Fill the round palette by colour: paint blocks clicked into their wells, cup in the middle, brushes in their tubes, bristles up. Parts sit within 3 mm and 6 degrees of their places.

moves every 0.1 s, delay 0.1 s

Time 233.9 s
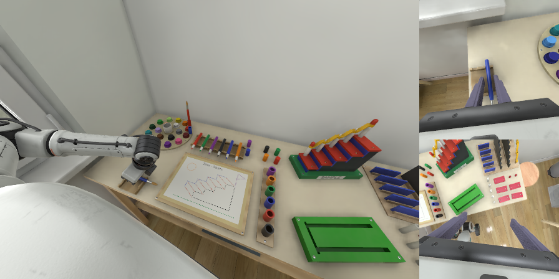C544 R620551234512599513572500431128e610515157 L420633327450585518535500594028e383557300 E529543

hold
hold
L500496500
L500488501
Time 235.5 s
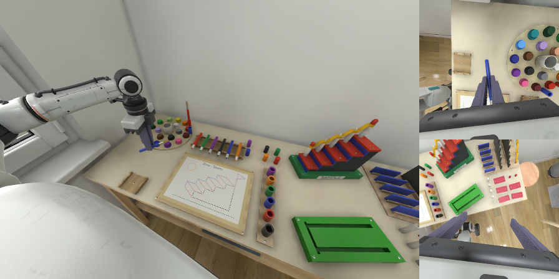C544 R620551234512598513572500431128e610515157 L436611349498600500510500599011e381549300 E529543

L516498524500493484500
L516497523500492483500
L515497523501492483500
L515497523502492484500
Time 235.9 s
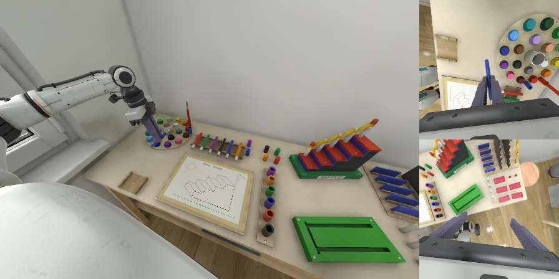C544 R620551234512598513572500431128e610515157 L443609360523597499499501600011e382549301 E529543

L516497523502492484500
L517497524502493484500
L517497524502493484500
L517496525503492484500
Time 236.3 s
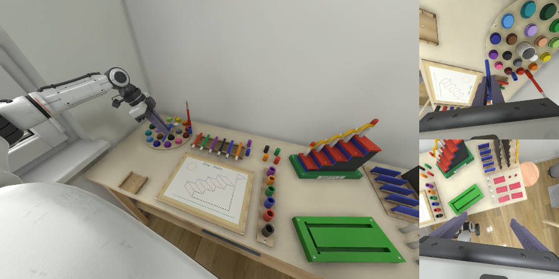C544 R620551234512598513572500431128e610515157 L450608370546589505487500599011e382550301 E529543

L517496526504492484500
L518497527504492484500
L519497529504492484500
L521496532505492484500
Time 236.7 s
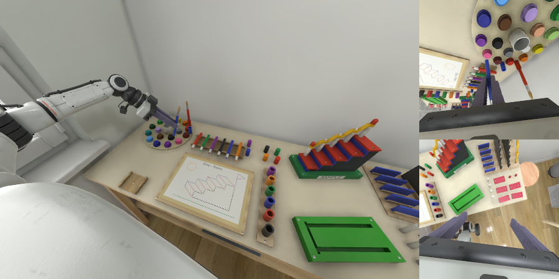C544 R620551234512598513572500431128e610515157 L458607382565574516476501597011e384554302 E529543

L521496531505493486500
L520496529505494489500
L516498523504495492500
L510501514502497495500
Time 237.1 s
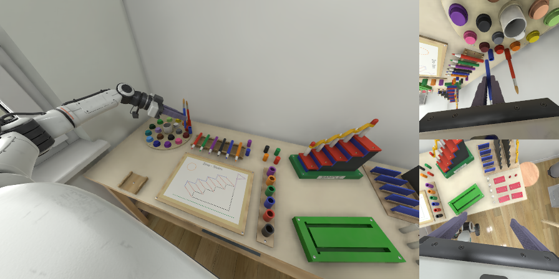C544 R620551234512598513572500431128e610515157 L467605395577558528466500594011e390561306 E529543

L504503507501498497500
hold
hold
L500499500
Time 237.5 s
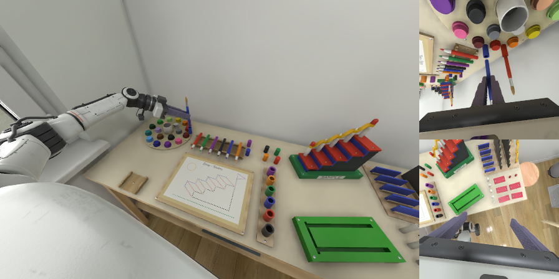C544 R620551234512599513572500431128e610515157 L470606399579553531463500593011e392564307 E529543

hold
hold
hold
L499505500
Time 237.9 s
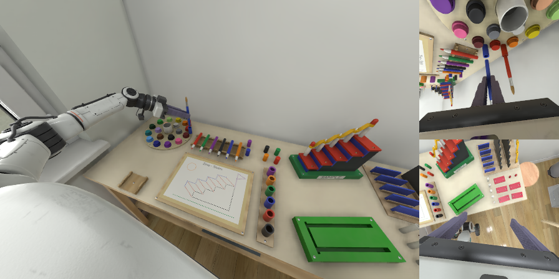C544 R620551234512599513572500431128e610515157 L470606399579553531463500593011e392564307 E529543

L499509500
L500509500
L500508500
L500507500
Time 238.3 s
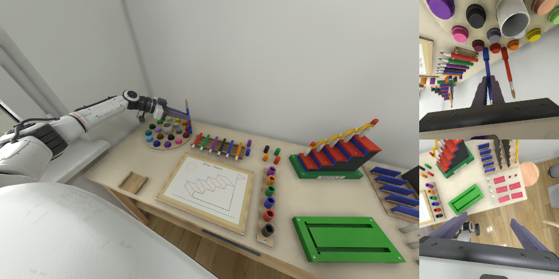C544 R620551234512599513572500431128e610515157 L470609399579553531463500593011e392565307 E529543

L500505500
hold
hold
hold
L500507500
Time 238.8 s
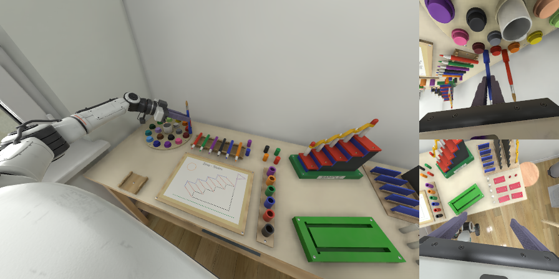C544 R620551234512599513572500431128e610515157 L470611399579553531463500593011e393566307 E529543

L500514500
L500516500
L500514500
L500511500
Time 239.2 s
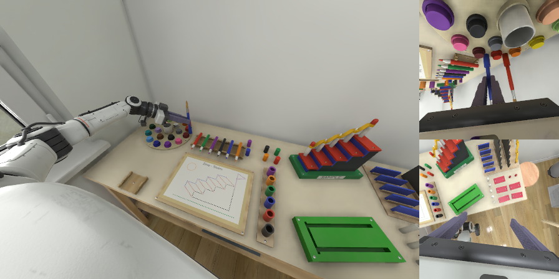C544 R620551234512599513572500431128e610515157 L470615399579553531463500593011e394568307 E529543

L500507500
hold
L500501500
hold
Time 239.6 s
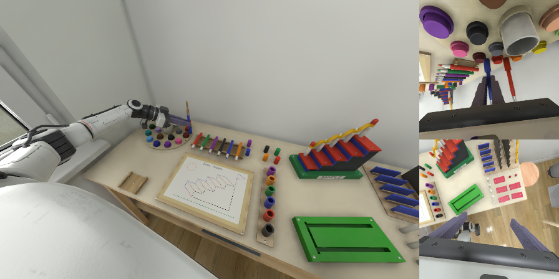C544 R620551234512599513572500431128e610515157 L470619400579553531463500593011e395570308 E529543

hold
L500500500500500500540
L500500500500500500540
L500500500500500500540
L500500500500500500540
L500500500500500500521
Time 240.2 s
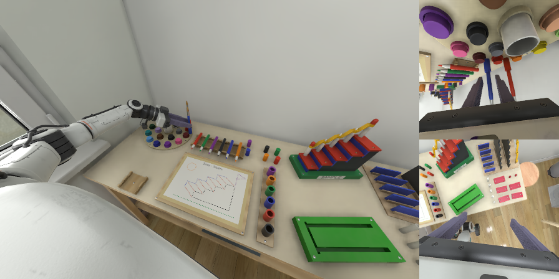C544 R620551234512599513572500431128e610515157 L470619400579553531463500593047e395570308 E529543

hold
hold
hold
L499500499
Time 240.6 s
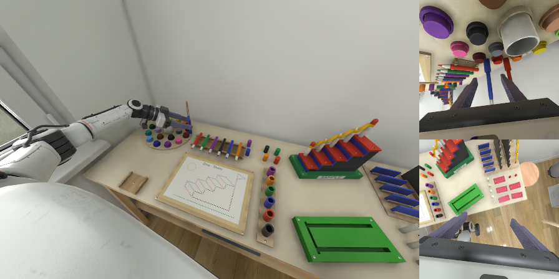C544 R620551234512599513572500431128e610515157 L470619400579553531463500593068e395570308 E529543

L495496497e494493498
L489491496
L482483494
L478476491
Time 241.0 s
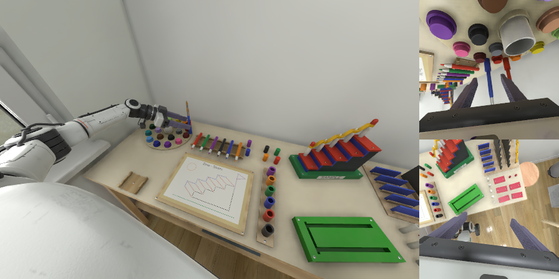C544 R620551234512599513572500431128e610515157 L467617399579553532463500593068e393567307 E529543

L476467490
L477463490
L481466492
L485473494
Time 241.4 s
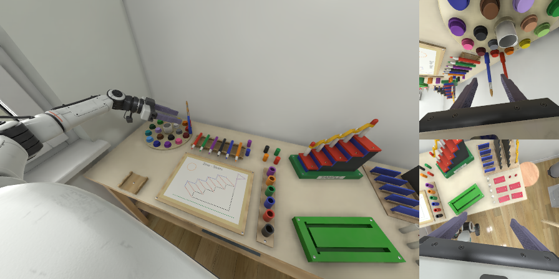C544 R620551234512599513572500431128e610515157 L457603394579553532462500593068e384558301 E529543

L490482496
L494489498
L497495499
hold
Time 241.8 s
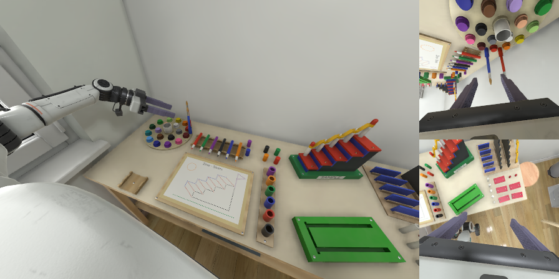C544 R620551234512599513572500431128e610515157 L452595392579553531463500593068e381553299 E529543

hold
hold
hold
hold
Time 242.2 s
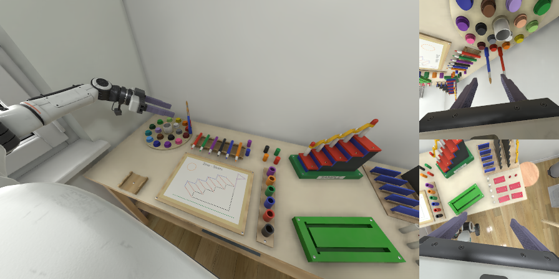C544 R620551234512599513572500431128e610515157 L452594392579553531463500593068e380553298 E529543

hold
hold
hold
hold
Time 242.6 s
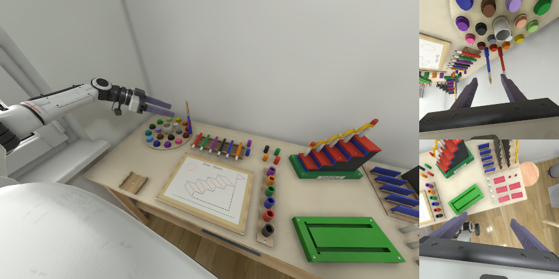C544 R620551234512599513572500431128e610515157 L452594392579553531463500593068e380553298 E529543

done
